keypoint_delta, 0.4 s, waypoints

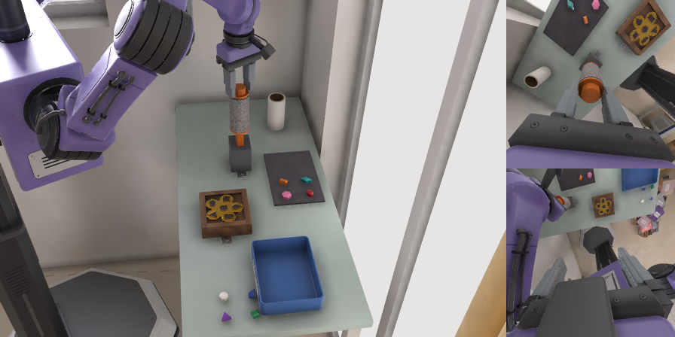R -129 476 1010, 0 100 0, 10 0 -100, 94. L -28 734 1122, 0 100 0, -80 0 -60, 42. Base. Camera 980, 0 66 75, 100 -1 0

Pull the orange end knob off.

R500500500 L500500499488501537512501465 B500500500
